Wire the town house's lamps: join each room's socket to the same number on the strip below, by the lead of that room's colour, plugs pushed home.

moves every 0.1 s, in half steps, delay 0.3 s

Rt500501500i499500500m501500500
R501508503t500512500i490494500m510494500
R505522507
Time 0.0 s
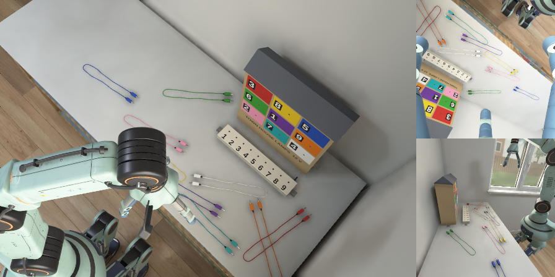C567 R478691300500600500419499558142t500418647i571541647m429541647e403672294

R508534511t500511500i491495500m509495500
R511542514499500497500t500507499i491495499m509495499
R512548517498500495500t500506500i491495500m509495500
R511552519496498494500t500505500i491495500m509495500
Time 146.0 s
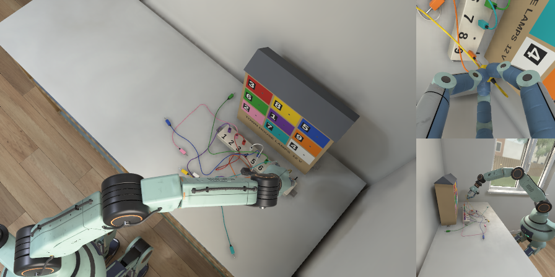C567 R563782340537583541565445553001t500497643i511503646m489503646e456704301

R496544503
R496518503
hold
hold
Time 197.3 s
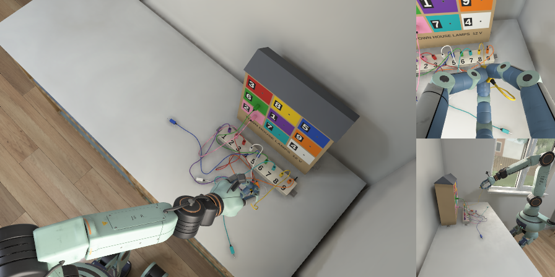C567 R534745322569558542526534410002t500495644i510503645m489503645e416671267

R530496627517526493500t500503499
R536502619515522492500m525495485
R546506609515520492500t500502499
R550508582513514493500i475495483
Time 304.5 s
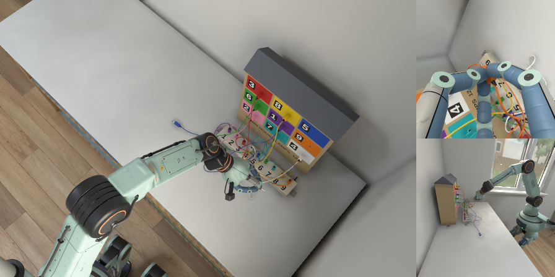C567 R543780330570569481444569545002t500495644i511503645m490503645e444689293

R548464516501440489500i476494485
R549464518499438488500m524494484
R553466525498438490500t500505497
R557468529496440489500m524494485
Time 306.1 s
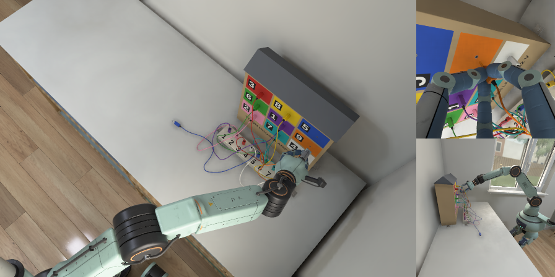C567 R575764350549555567453582467002t500495644i511503645m490504645e466700282

R512498508496498503500t500503499
R509500509
R506502510
R508500511m525495484
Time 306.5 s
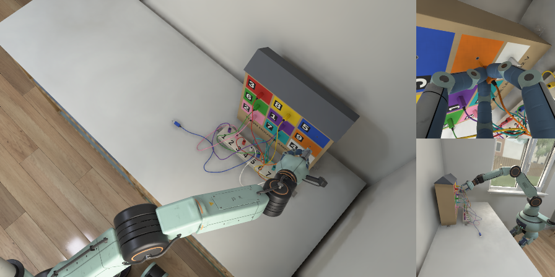C567 R576764351549556567453582466002t500494644i511504645m490504645e467701283

R511500510
hold
hold
hold
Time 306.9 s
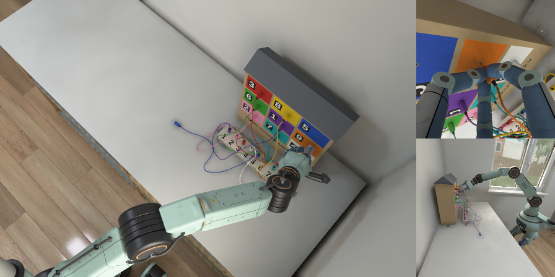C567 R578764353548557567453581465002t500495644i511504645m490504645e469703284

R506500505
R510500512
R512502515t500502499i474494483m526494483
R514504516
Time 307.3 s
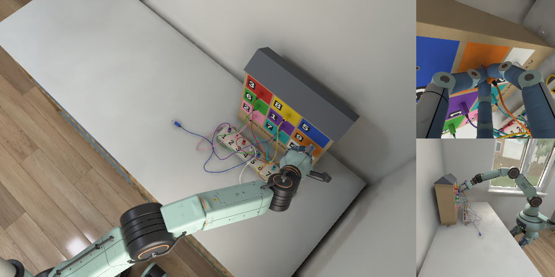C567 R579764353548557567453581465002t500495644i511504645m490504645e469704284

R512506515
hold
R504506506t500509495i480489488m519489488
R500504500
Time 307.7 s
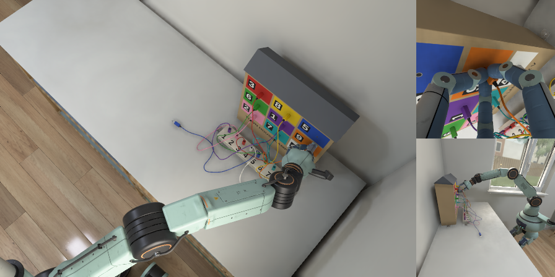C567 R580764355548557566452581465002t500496643i511505645m490505645e471706285

R500504500i480490488
Rt500508494
hold
Ri479492487m520491487
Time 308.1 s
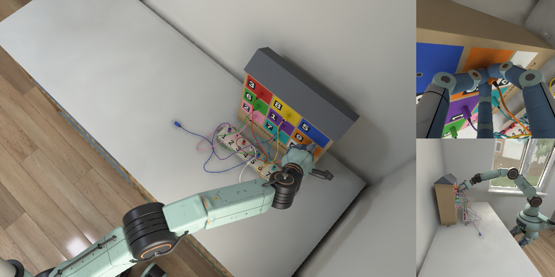C567 R580764355548557566453581465001t500497643i511504645m490504645e471705284

Rt500507496i484494491m516494491
R499502502t500502499i494498498m505498498
Rt500499500i501501500m499501500
R496502498t500497500i503502500m497502500
R496502495t500495500i504503500m496503500
R491502491t500489501i505505500m494505500
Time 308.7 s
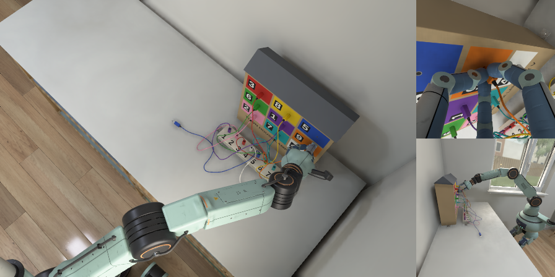C567 R580764354548557567453581465003t500495643i512504646m489504645e470705284

R487500486t500487503i504505501m496503501
R492498489t500491503i501503501m498502501
R497500496m500501501
hold
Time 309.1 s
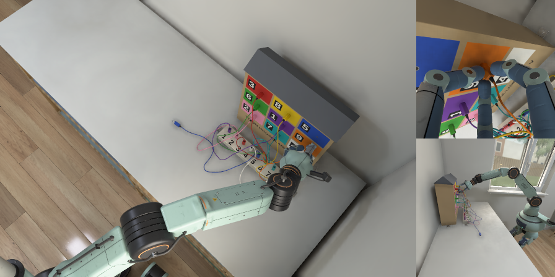C567 R578764353548557567453581465016t500487644i516507646m485508645e469704284

hold
R479484476498496499500
R456470450498492499500
R427468440498482499500
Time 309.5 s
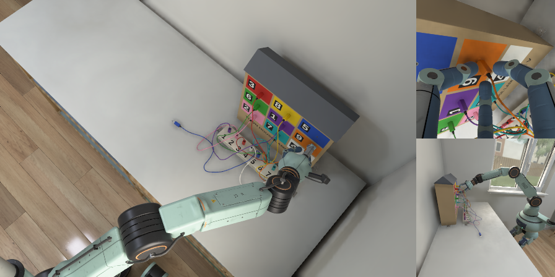C567 R578764352548557567453581465022t500481646i517510647m484509646e468702283

R409478445496470498500
R396496463495460497500
R384510481493454496500
R384522499493450496500
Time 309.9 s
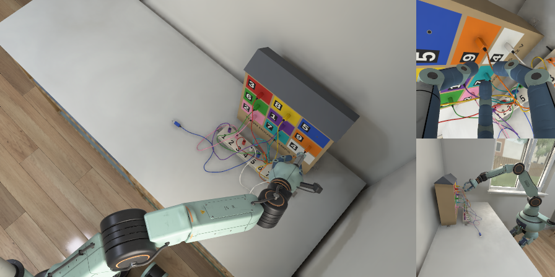C567 R566758342543557570457581460022t500481646i517510647m484509646e461694279

R391528512493448496500
R395534525493446496500
R398540538491444495500
R407544551492442494500
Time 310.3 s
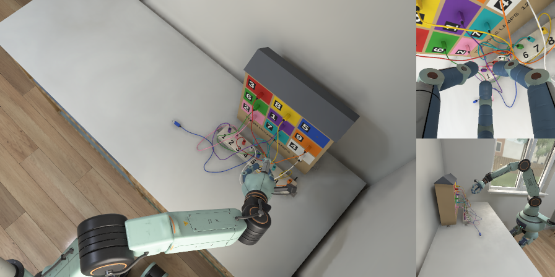C567 R541761339520559578477581446022t500481646i517510647m484509646e452686274

R416546563494442495500
R427550573493442496500
R435552579493444496500
R441552585494446495500
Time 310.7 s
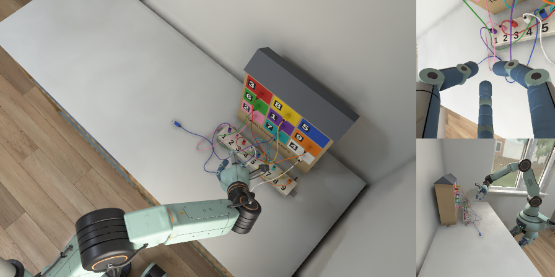C567 R519769348490563577505578437022t500481646i517510647m484509646e451686277

R444552588494450495500
R444556593494452495500
R447560592496456495500
R448566585496460495500
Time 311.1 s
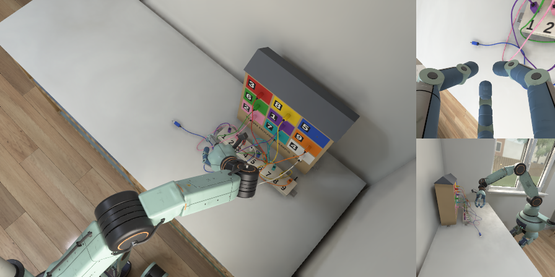C567 R504780366463568564534574442022t500481646i517510647m484509646e458695288

R450570576497468496500
R457566554499480497500
R468556533500490500500
R484530514
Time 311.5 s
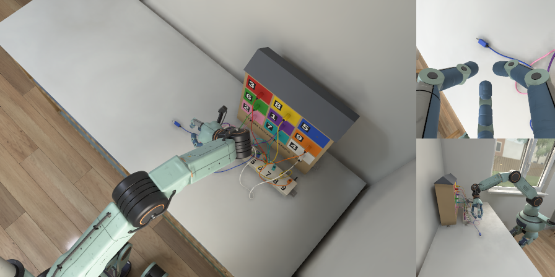C567 R492794384447572546554570453022t500481646i517510647m484509646e463711303

R495508504
R500500500
hold
R496504503
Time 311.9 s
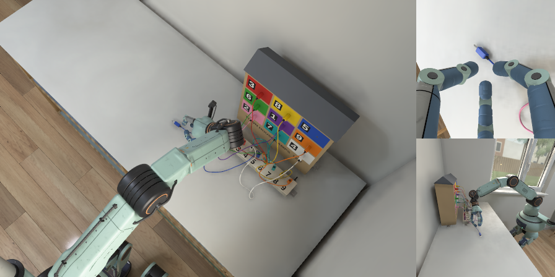C567 R486804391444572541557570457022t500481646i517510647m484509646e463721311

R473520518
R451536531
R455536527
R472530519
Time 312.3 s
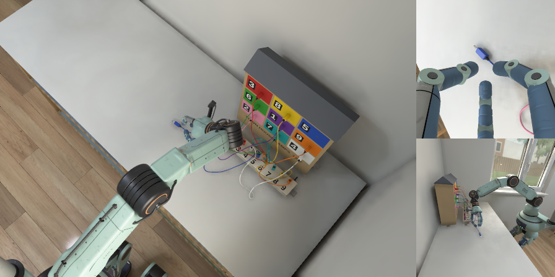C567 R485805391444572542557570457022t500481646i517510647m484509646e463721311

R485522512
R488516510
R493508505
Rm499502501
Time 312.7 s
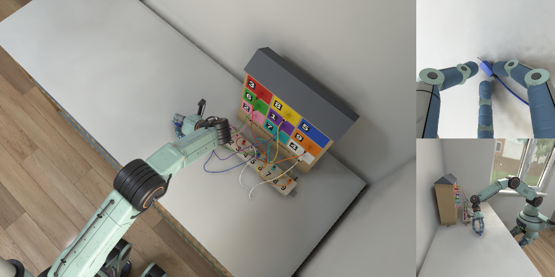C567 R476812397444572542557570457022t500481646i517510647m484509646e460723315

Rm498503501
Ri501503501
Rt500505500i497500501m503500501
R498510499
R498514499t500505500
Rt500505500i496500501m503500501
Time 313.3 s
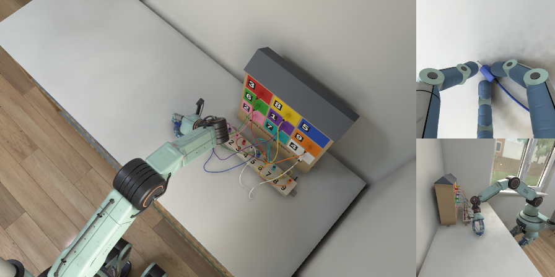C567 R475813398444572542557570457019t500481646i515508646m485507645e460723316

R497510501t500505500i500504501m501503501
Rt500505500m499504501
Rt500501499i498503500m501504500
Rt500506496i490498496m509499496
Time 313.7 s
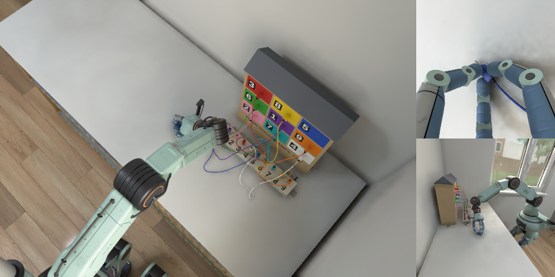C567 R475814397444572542557570457009t500487647i512503646m488503645e460724316

R499508502t500512493i482494491m516494492
R500500500t500516491i478492487m521492488
R501490498
R504478497m520492487
R507466495t500508495i479492486m521492486
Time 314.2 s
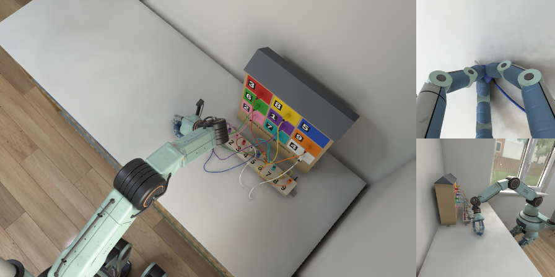C567 R475814398444572542557570457005t500490645i511502645m489502645e460724316

R508454493i478491486
R508450493
R505468496
hold
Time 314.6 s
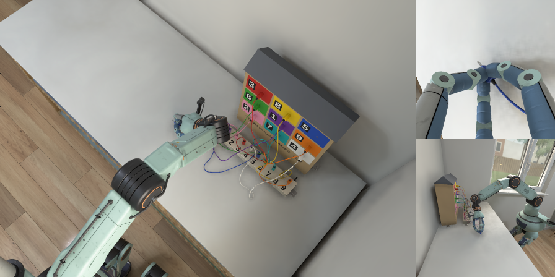C567 R476808397444572542557570457002t500495643i511503645m490503645e460721315

Rt500507496i478492486m522492486
hold
R503496499
R515472488502506496500i477493486m523493486
R528446472503512490500
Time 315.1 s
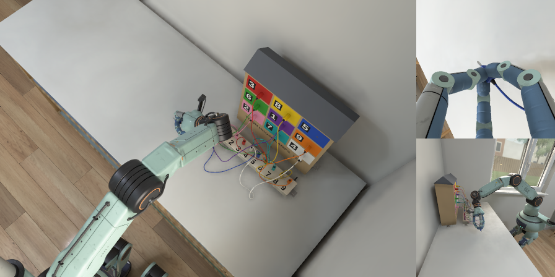C567 R477803396444572542557570457002t500495643i511502645m490502645e459718313

R537430449503520486500
R541428433503530481500t500506497i476493485m523493485
R542430422503536477500
R542432418503538472500
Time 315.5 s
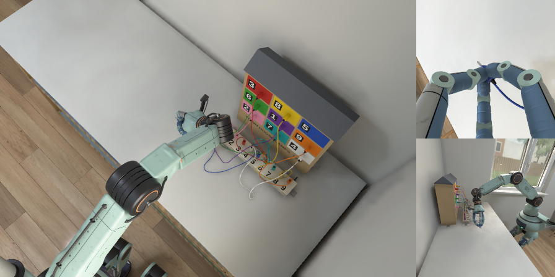C567 R480797393449573545558568455002t500495643i511503645m490503645e458712309

R544436419503540468500m524494485
R544440422504540466500
R546444427502538465500i476494485
R551444430503538463500m523494485
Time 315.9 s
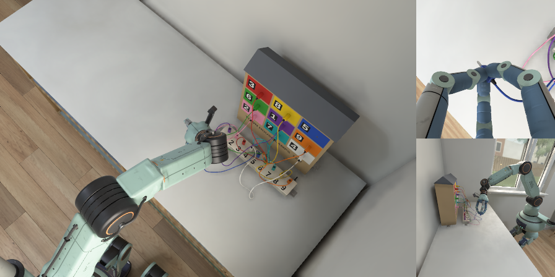C567 R490782378475578557555560442002t500495644i511503645m490503645e447691293

R554446438504538462500t500505497
R563448442503538459500i476494485
R573452450500538460500
R581456456500538460500t500505498m524495485
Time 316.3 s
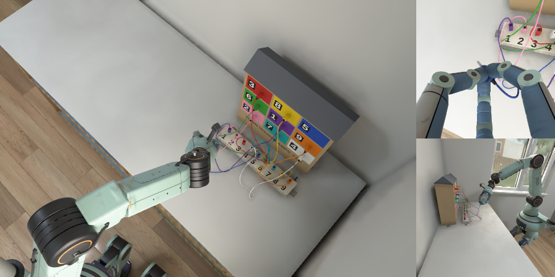C567 R502769361514577562550548428002t500495643i511503645m490503645e431677278

R588460468502536461500i476495485
R595464477501536462500t500504498
R602468485501536462500
R604470494500534464500
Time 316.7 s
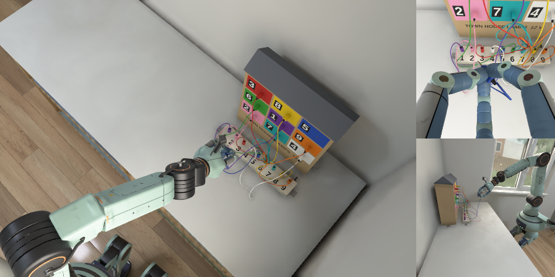C567 R519758349552567553540536416002t500495643i511503645m490503645e423674272

R608474503499532466500
R612478510501530467500
R611484520503526468500
R605490531506522471500t500503499
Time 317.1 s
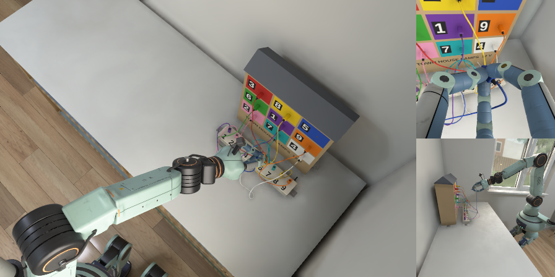C567 R541750344580548536525527407002t500495644i511503645m490503645e429677277

R585500536506514479500i475495485
R561506535505506487500i475495484m525495484
R532504525502502492500
R512502513502500496500t500503499
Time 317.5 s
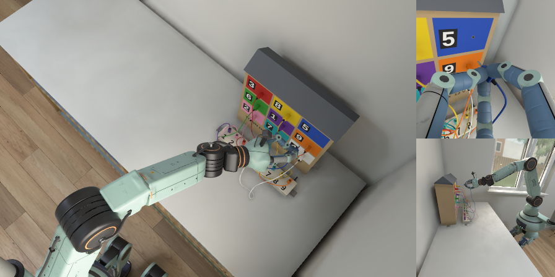C567 R565745347594528519512525404002t500495644i511503645m490503645e444687289

Rt500502499
hold
R501502503
hold
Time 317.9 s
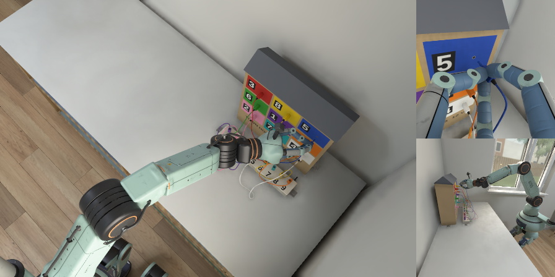C567 R574746351596522516510526404002t500495644i511503645m490503645e451693294

hold
R504500506i474495484
R506500510
R508502511499502502500
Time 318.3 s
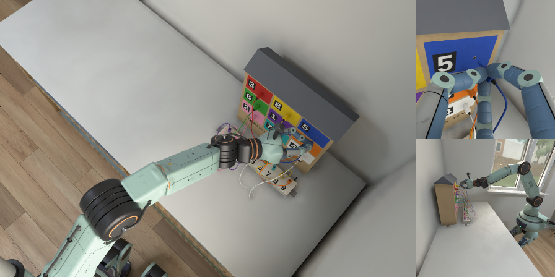C567 R574746351596521516511526404002t500494644i511503645m490503645e451694294

R508504506
R510502507i474495483
R511500510m526496483
R507500508
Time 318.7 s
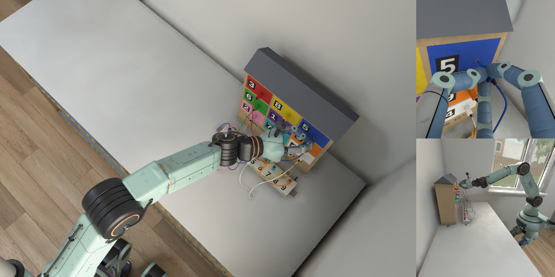C567 R575746353596522516510526404002t500494644i510503645m490503645e452695295

hold
hold
R506500505
R512500511
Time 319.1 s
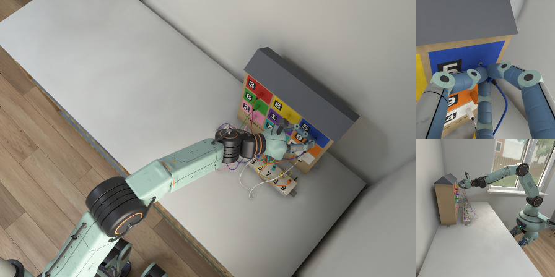C567 R577746355596522515509526404002t500495644i510504645m490504645e453697296

R516502513
R518502514t500501500
R516504513
R512502508t500508494i480490487m519489488
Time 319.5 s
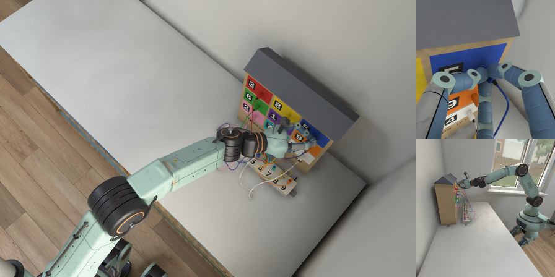C567 R578746355596522515509526404002t500496643i511505645m490505645e454698297

R505502503
R499502497t500507495m520489488
R499502497
Rm521491487
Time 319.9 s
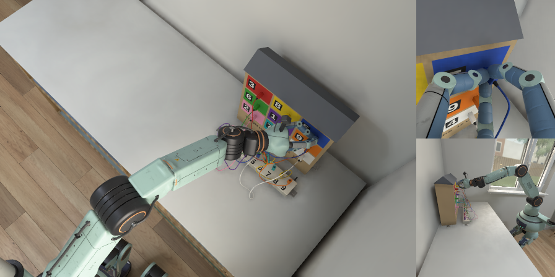C567 R578746356596522515509526404001t500497642i510505645m489505645e455699297

Rm521492487
hold
Rt500505497i484494491m516494491
Rt500502499i494498497m506498497
R499502497t500499500i501500500m499500500
R497500496t500497500i503502500m497502500
R496500495t500495500i504503500m496503500
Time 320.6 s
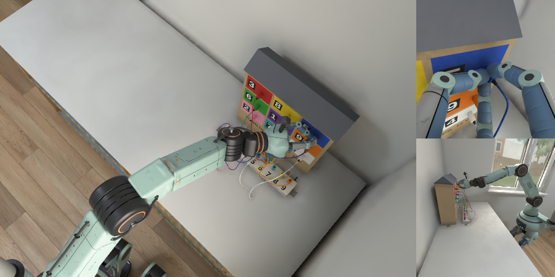C567 R578746356596522516510526404001t500497642i511504645m489504645e454698297

R493500492
R489500490m498501500
Rt500494502m499501501
Rt500492503i500502501m499502501
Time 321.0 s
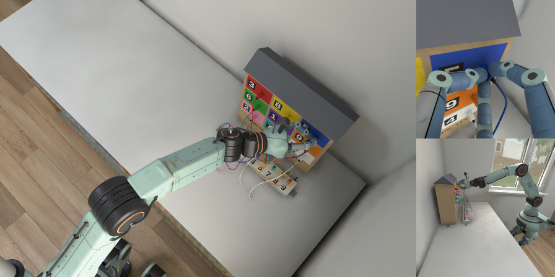C567 R577746355596522516510526404009t500493642i514506645m486506645e454697296

Rt500492503i500502501m499503501
hold
R495498497t500497501i501501500
R472494493t500498501
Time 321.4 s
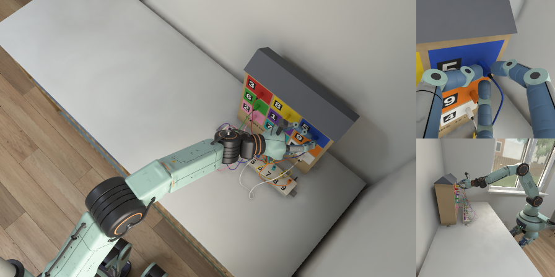C567 R576746354596522516510526404016t500486644i516508646m485507646e453696296

R446488486
R426484469
R416484453
R415486439
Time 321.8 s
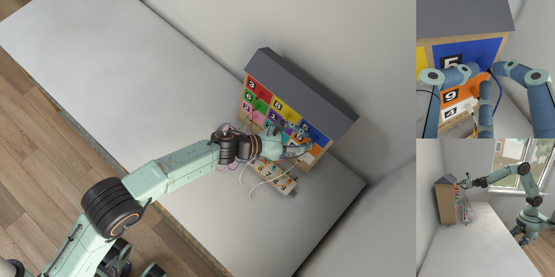C567 R572745353596522516510526404021t500482646i516509646m484509646e451694295

R424490434
R454496459
R487500486
hold
